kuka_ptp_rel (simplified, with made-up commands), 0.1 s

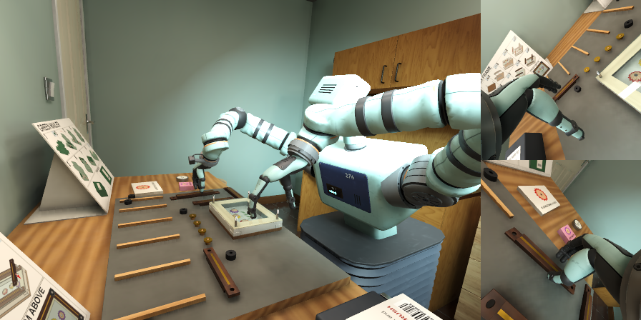R joints 131 68 -106 106 -138 130 -83, 558 -273 867, 0 0 -100, 9 -100 0, 30, tips 12 18 104, 17 61 105, 3 60 105. L joints 148 74 -103 127 -120 83 -119, 516 130 944, 0 0 -100, -100 0 0, 81, tips 12 10 103, 18 -89 104, 4 -90 106. Torso joints 87. Base. Camera 783 514 1131, -43 -88 -19, -90 43 5

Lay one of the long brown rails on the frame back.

R: PTP_REL {A1 -0.77, A2 -0.15, A3 0.16, A4 0.14, A5 -0.14, A6 -0.47, A7 0.73}
R: GRIP(29.8)
R: SET_index({index_x 0.0, index_y -1.1, index_z 0.0})
R: SET_middle({middle_x 0.0, middle_y -1.1, middle_z 0.0})
